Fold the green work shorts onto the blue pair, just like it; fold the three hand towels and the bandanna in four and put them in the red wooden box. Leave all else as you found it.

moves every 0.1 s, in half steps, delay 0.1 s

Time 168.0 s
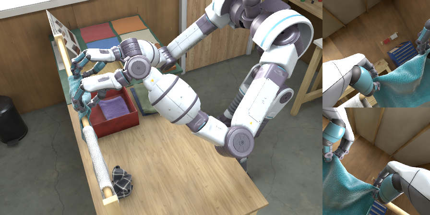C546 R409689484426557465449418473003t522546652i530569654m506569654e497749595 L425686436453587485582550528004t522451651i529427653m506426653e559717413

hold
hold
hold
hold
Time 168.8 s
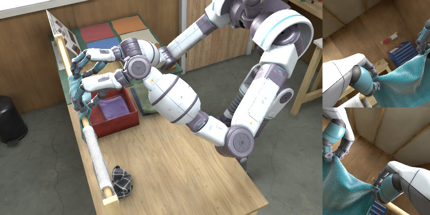C546 R409689484426557465449418473003t522546652i530569654m506569654e497749595 L425686436453587485582550528004t522451651i529427653m506426653e559717413

hold
hold
hold
hold
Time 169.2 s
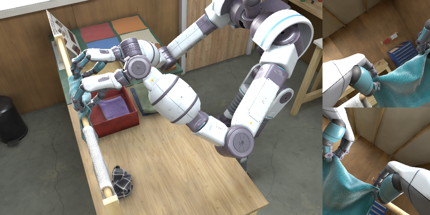C546 R409689484426557465449418473003t522546652i530569654m506569654e497749595 L425686436453587485582550528004t522451651i529427653m506426653e559717413

hold
hold
R505484503502500496500t500509498i500493498m500498499 L512488504497500505500t500495499i500504499m500501500e512498490
R512466506503500490500t501517495i499488496m501495498 L525476508494500512500t501487495i500509497m500504498
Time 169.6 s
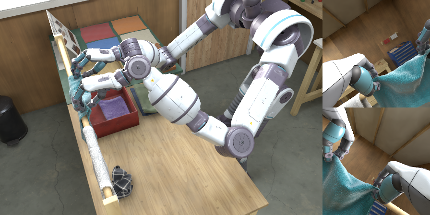C546 R409688484426558466449419473003t522546652i530569654m506569654e497749594 L425685436452586484582551527004t522451651i529427653m506426653e560717413

R527444514506500485500t502522492i499484494m501493497 L545460514492498520500t502482493i500513496m501506498
R542440519507500481500t502523491i499483493m501493497 L561454518490498524500
R553438525508502480500m500493497e466452487 L570450522490500524500t501483493i500513495
R559444526507502481500e471456487 L573454524491500522500t501482493i500514495m500504499
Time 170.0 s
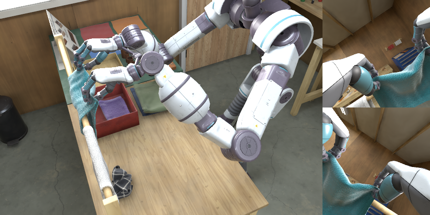C546 R415679487432566468441425470001t522547653i529569654m506567653e492743593 L434677438441578479574563525000t523449651i530428654m506429653e565719410

R565454527505502487500e482470491 L573462524494502515500
R569464528503504495500e492488494 L574468522m500504498
R574472531e498498499 L574472522499504502500t501482493i499515495m500504498
R576480532500506500500e502506501 L573480524500506500500
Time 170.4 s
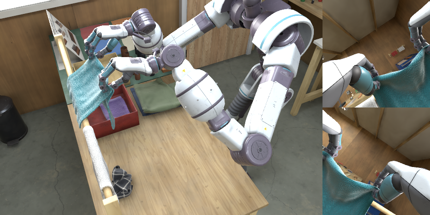C546 R430670494436571471436430469000t522547653i529569654m506567653e489737591 L450669444433571477568570521000t523449651i530428654m506430653e575720405

R577492535499506502500e509512505 L568494526500506500500m500504498
R577508533500506500500e512520506 L561508525500506500500t501481492i499516494m500505498
R571530532501512498500e519528503 L549528523501512498500
R564544528502518496500e521530498 L536544518500518496500
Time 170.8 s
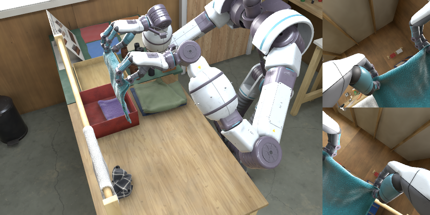C546 R445670501434571474435429473000t522547653i529569654m506567653e491741593 L463670450432571481568571517000t522449651i529428654m506431653e584721402

R555558524503522495500e527534496 L520556513501520494500
R546568519503522495500e530536498 L509566509503520495500
R539576516503522495500e533540501 L498574508503522495500
R533580515501522494500e535540502 L491580509501522494500
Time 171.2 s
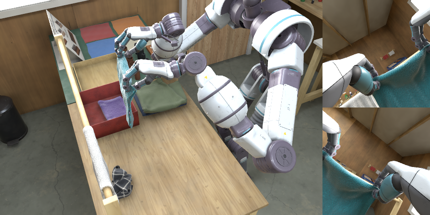C546 R455683506433573484429431482000t522547653i529569654m506567653e497749593 L465683452432573491573568508000t522449651i529428654m506431653e597725399

R529580513502522492500e538540501 L486580509501522494500
R527582509500522491500e538540500 L485580508502522492500
R525582508500524491500t503524491e539538495 L481580506500522491500
R524584506501524489500e539538495 L479582505500522491500
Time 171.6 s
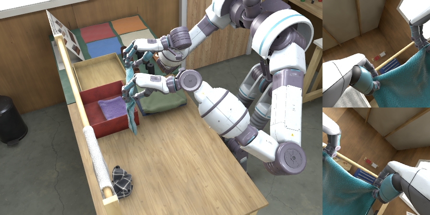C546 R460697509435576492425435492000t521547653i529568654m506567653e503755594 L463697454435576500576565498000t523449651i529428654m506431652e603726399

R522582505501524489500i500483493e539534493 L478584509500522491500
R519582503501524489500e539534493 L478582509500524491500
R518584505501524489500e540534491 L478584509500524491500
R517584502501522489500e540532491 L477582506500522491500
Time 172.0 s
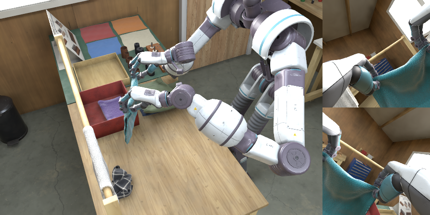C546 R465714510440580503420440504000t521547653i529568654m506567653e511763593 L459714457441580509579560485000t523449651i529428654m506431652e607726398

R516582499498522490500e552538486 L476582508499522488500
R516584499498520490500e581552474 L478580509498520490500
R516584499498518490500e606562464 L480582508498520490500
R516584499498518490500e600554471 L484582510498518490500
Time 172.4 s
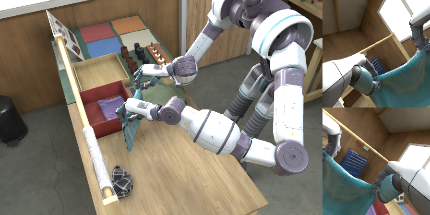C546 R468732511447584510417446517000t521547653i529568654m506567653e523771590 L454731458448584516580554473000t523449651i529428654m506432652e605724397

R514576498497516492500e583538478 L487576507497516492500t501480492
R513570497497514492500e582534477 L489570508497514492500
R509556500499510493500e566526480 L493556505497510492500
R507540499500508496500e539514489 L495538504498508495500
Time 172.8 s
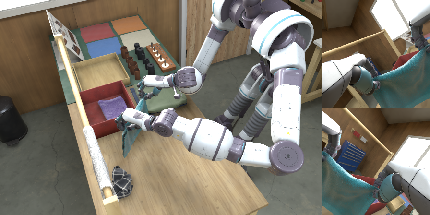C546 R472748511455588514416452527000t521547653i529568654m506567653e545782584 L452747460457588520580548463000t523449651i529428654m506432652e601724398

R503520499e514504498 L499518502
Re504500500
hold
hold
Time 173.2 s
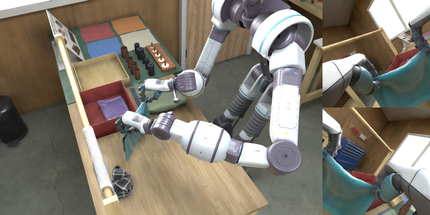C546 R472750511455588515417453529000t521547653i529568654m506567653e547782584 L452750460458588521579547461000t523449651i529428654m506432652e600724398

R500500500498500499500
hold
hold
L500500500
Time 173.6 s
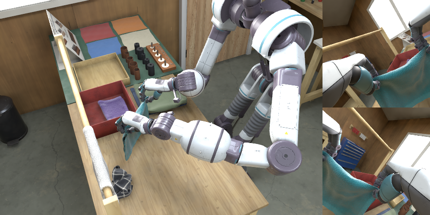C546 R472750511455588514417453529000t521547653i529568654m506567653e547782584 L452750460458588521579547461000t523449651i529428654m506432652e600724398

hold
hold
hold
hold
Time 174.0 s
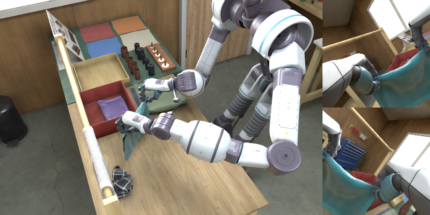C546 R472750511455588514417453529000t521547653i529568654m506567653e547782584 L452750460458588521579547461000t523449651i529428654m506432652e600724398

R503512499 L501512498
R508524497 L505524496
R514540494 L511540492
R521544490e522510514 L517544489501500498500
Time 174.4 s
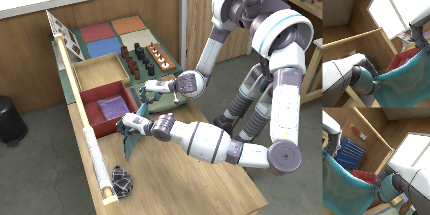C546 R473754510456588515417453529000t521547653i529568654m506567653e549783585 L452753460458588521579547461000t523449651i529428654m506432652e601725399

R527548487e525510513 L525548486
R531544487e526510511 L529544483502502501500
R535540484501500503500 L536540483501502503500
R538538483 L538538483501500503500
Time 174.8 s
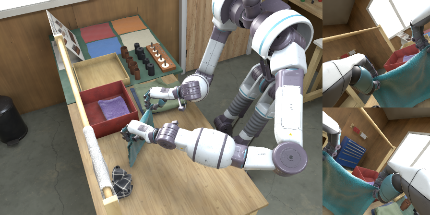C546 R479763508455588515417453529000t521547653i529568654m506567653e554785587 L457762457458588522579547461000t523449651i529428654m506432652e606726398

R539536482501502503500 L540536483501500503500
R540534483501500503500 L540534483501500503500
R540536483501500503500 L540536483501500503500
R540536484 L540536484501500503500
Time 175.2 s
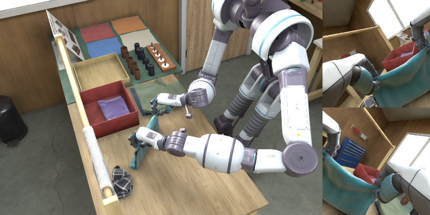C546 R488771504453587515418450529000t521547653i529568654m506567653e562787589 L466770453456587522578549462000t523449651i529428654m506432652e617724396

R540536483502500501500e523504503 L540536484503500504500
R540536483501500503500e523504503 L540536483
R538538483503500504500e545508496 L540536483501500503500
R538540483e568510490 L540538483501500503500
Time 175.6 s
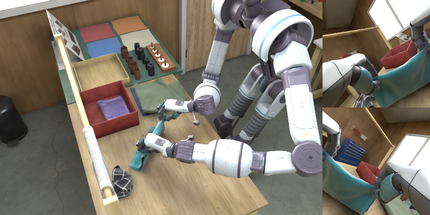C546 R496778501451586516419449528000t521547653i529568654m506567653e568789589 L474778450454586523577551462000t523449651i529428654m506432652e625723395

R539536482501500503500e559506490 L540536484503500504500
R540536483501500503500 L539536482
R540538484503500504500 L538540483501500503500
R538538483 L537538485501500503500
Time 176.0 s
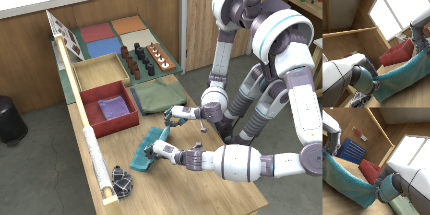C546 R504786498450585517420447528000t521547653i529568654m506567653e578789588 L482785447452584524576554463000t523449651i529428654m506432652e634727398

R539536482501500503500e504502502 L540538484501500503500
R540536483501500503500e499500502 L540536483501500503500
R538534483501500503500e503500499 L540538483501500503500
R540534483501500503500e504500497 L539536482501500503500
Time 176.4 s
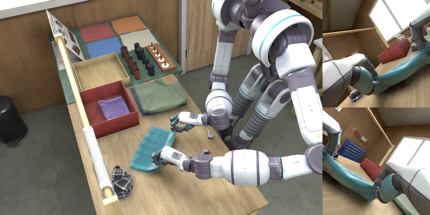C546 R511793494448583518421445527000t521547653i529568654m506567653e579790588 L490792444450583524575555463000t523449651i529428654m506432652e644734404

R538532483e497500496 L538532483501500503500
R534528486e489498495 L535526484501500503500
R527522487500500500500e494498495 L528520490
R520514492m501493497 L520516492
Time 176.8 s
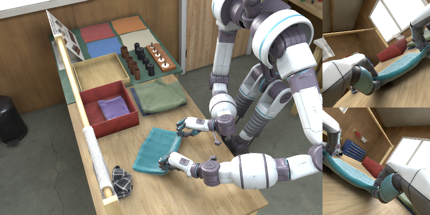C546 R518798492447583518422444527000t521547653i529568654m506567653e578790588 L497797441449582525574557464000t523449651i529427654m506432652e650739408

R509508496 L509508496500500500500
R504502497 L504504497
hold
hold
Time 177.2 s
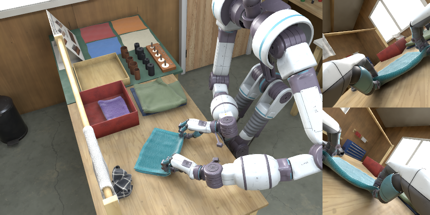C546 R520800491446582518422443527000t521547653i529568654m506567654e579790587 L499799440449582525574557464000t523449651i529427654m506432652e653741410

hold
R500500500502500501500t503520492i500486495m500495498 Lt501484494i501514495m500502499
R502500501t502505497i501500498m499506499 Lt499499498i501502498m500493501
R503500499t501487500i501515500m499517501 L503500499t498517501i501489500m500485502
Rt500481501i500516501m500515501 Lt498523502i500485501m500485502
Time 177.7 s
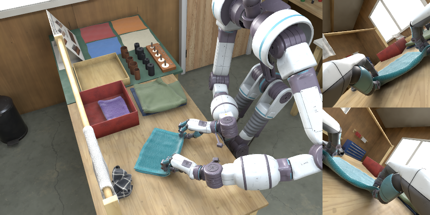C546 R520800491446582519422443527008t521545652i530572653m506575653e579789587 L499799440449582525574557464008t523453651i530425654m506424653e653741410

R503498499t500480501i500519501m500514501 L503498499t498522502i500485501m500487501
Rt500490500i500509500 Lt499510501i500493500
Rt500497500m500504500e489500499 L503500499t500503500i500498500m500497500
R503500499e480498499
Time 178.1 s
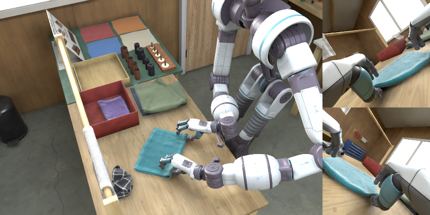C546 R520799491446582519422443527041t521527653i530589654m506588654e579789587 L499799440449582525574557464041t521473653i530411654m506412654e653740410

Ri500499500e482498500 L503500499
Rt500501500
R503500499 L503500499
R503500499502500501500 L503500499
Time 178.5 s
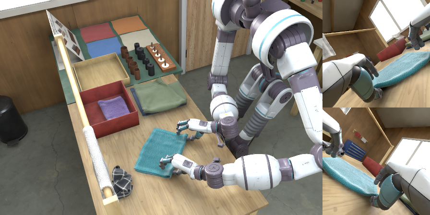C546 R521799491446582519422443527041t521528653i530588654m506589654e576789587 L500799440449582525574557464041t521473653i530411655m506412654e654740410

hold
R500500500
hold
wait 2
Le505520516
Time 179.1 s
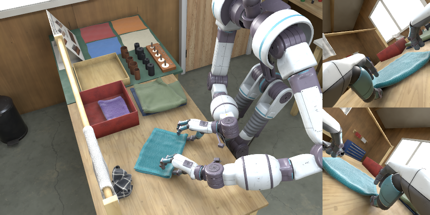C546 R521799491446582519423442526040t521528653i530588654m506589654e576789586 L500799440449582525574557464041t521473653i530411655m506412654e654740410

Le510534530
Le510542537
Le508540538
L500500500e507542539
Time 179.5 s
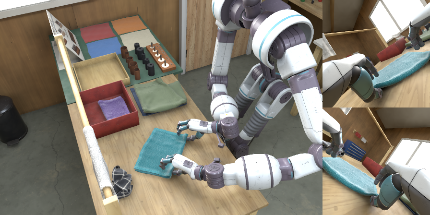C546 R521799491446582519423442526040t521528653i530588654m506589654e576789586 L500799440449582525574557464041t521473653i530411655m506412654e655748417

Le505544543
Le503546547
Le501546550
Le499546554
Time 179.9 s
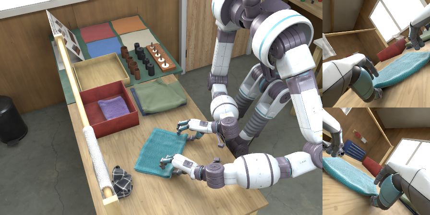C546 R521799491446582519423442526040t521528653i530588654m506589654e576789586 L500798440449582525574557464041t521473653i530411655m506412654e656757426

R505498498t500497500i500503500m500503500 L504498497t500502500i500498500m500498500e501540546
R521494490499500497500e489498490 L518494491t500503500m500497500e514514521
R533482483496498494500e487498486 L534482486497498496500i500498500e531482491
R532456485494492490500e490496493 L542458483497494489500
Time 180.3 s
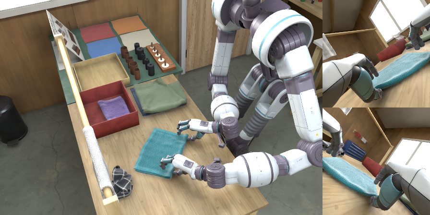C546 R523799490446582519422443526045t521526653i530590654m506591654e576789586 L501798439449582525574557464044t521474653i530410655m506410654e657762432

R521438495492486485500e508502506 L540440492495488484500
R494424512492478480500e535506520 L528424503494484481500
R467422526493474478500e544508527 L514424516494482481500e517426441
R449426534496472482500e519506532 L503428524498478483500e502468474
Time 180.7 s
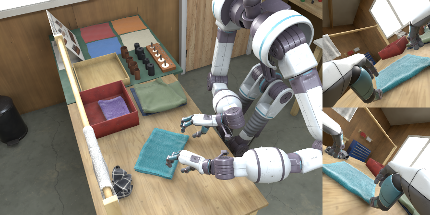C546 R527788488453588510415452521046t521525653i530591654m506591654e577789586 L509788437456588519581548468046t521475653i530409655m506409654e666747421

R440432534496472487500e479502536 L498436526499474484500e495512509
R436446532497468487500e451500542 L498448526501472485500e489544535
R435456530499466488500e440496546 L500460527502470487500e485562551
R436472528499466488500e424492556 L501474530504468488500e481570560
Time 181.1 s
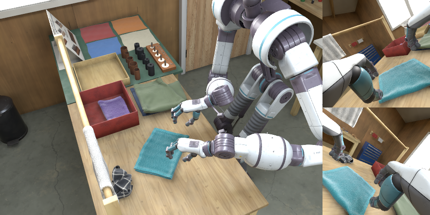C546 R514774495465594499406465501046t521525653i530591654m506591654e573790595 L510774442464593510592537484046t521475653i530409655m506409654e665750423

R437480522498466490500e417488561 L501482530504466488500
R437492517499466488500e426486561 L499492529502466487500
R439502514499466488500e439484557 L499502529502468487500
R440508507499466488500 L498508530502468487500
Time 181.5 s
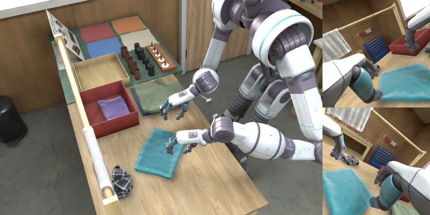C546 R502770499474596491406472478046t521525653i530591654m506591654e557787606 L510771448470595505595530507046t521475653i530409655m506409654e659764436

R443516502499464488500 L499514529502468487500
R445520497499464488500 L495516527502468487500
R448522491499466488500 L493518526502468487500
R449522485499466488500 L492520525504468488500
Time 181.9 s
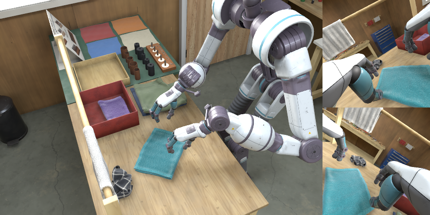C546 R492773498484598487413480455046t521525653i530591654m506592654e546783615 L510773453477597501593522529046t521475653i530409655m506409654e650775449

R453522478501466489500 L491520522503468490500
R456522473502466492500 L490520520504466493500
R459522466502466492500 L487520520505464494500
R463524463504466493500e439470500 L486520518505464496500
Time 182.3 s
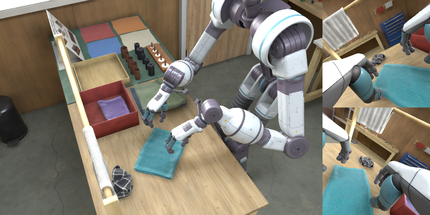C546 R483777494493599486425486435046t521525653i530591654m506592654e535778617 L508777457482598500584515551046t521475653i530409655m506409654e641783463

R466526460504466493500 L486522518505466496500
R471528460504466493500 L489524517505466496500
R474532459504466493500 L491528518505464494500
R477536461503466495500 L494532517505464494500e465516556
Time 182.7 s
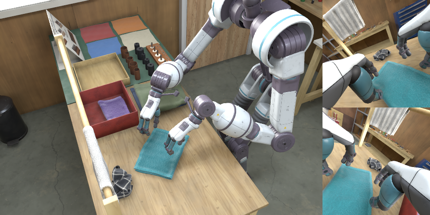C546 R477782486501599488442491419046t521525653i530591654m506592654e523771614 L506782460485599500569511571046t521475653i530409655m506409654e633788478

R480542465503466495500 L495536518505466496500e475508527
R483546471503470495500 L499542515503468495500e486502502
R488544476503474495500 L502540514502472496500e491498491
R493538483502478496500 L503534511504478497500e496498491
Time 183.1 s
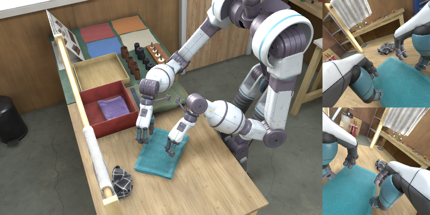C546 R474789480506599491460494409046t521525653i530591654m506592654e518768611 L506788463488599500553506585046t521475653i530409655m506409654e629789481

R496528491502484496500 L504526509504486497500e499498493
L502512505503492499500e497498496
R501506498500498500500
L500502500500500500500
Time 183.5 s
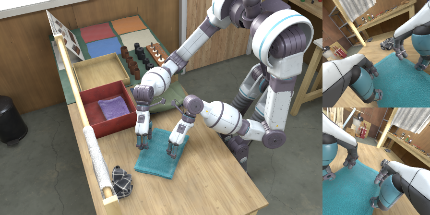C546 R473794478509599493471497405046t521525653i530591654m506592654e515766609 L506794465489599501542504591046t521475653i530409655m506409654e629788480

hold
hold
R500506500 L500506500
R501514498 L503514499
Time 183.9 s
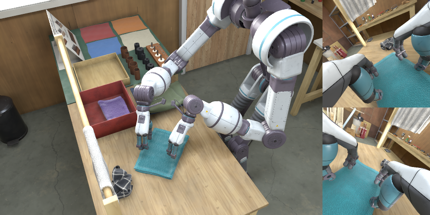C546 R473795478509599493471496405046t521525653i530591654m506592654e515766609 L506794465489599501542504590046t521475653i530409655m506409654e629788480

R503526499503500499500 L503526499501500498500
R504534497 L502534496
R501532498 L501532498
R500524500 L501524498
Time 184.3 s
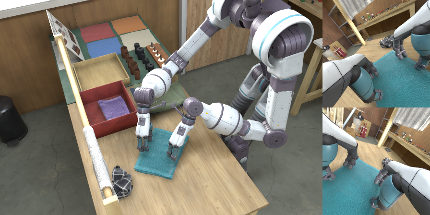C546 R473800477509599495471498404046t521525653i530591654m506592654e517767608 L507799465490599501542503590046t521475653i530409655m506409654e632788481

R500512500 L500512500
L500504500503500499500
hold
L500500500500500500500
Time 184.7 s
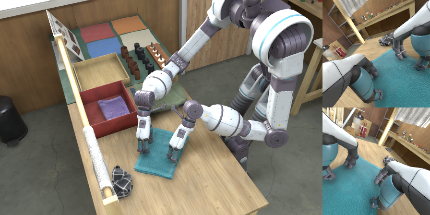C546 R473802477509599494470497404046t521525653i530591654m506591654e517768609 L507802465490599502543502590046t521475653i530409655m506409654e632788481

hold
hold
hold
R500502500 L500504500
R500506500 L500506500
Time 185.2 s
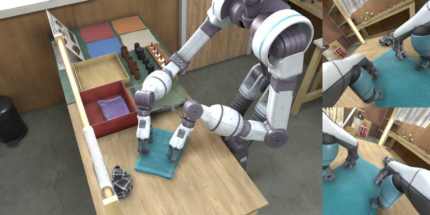C546 R473802477509599494470497404046t521525653i530591654m506591654e517768609 L507802465490599502543503590046t521475653i530409655m506409654e632788481

R500508500 L500506500
R500508500 L500506500
R500508500
R500508500
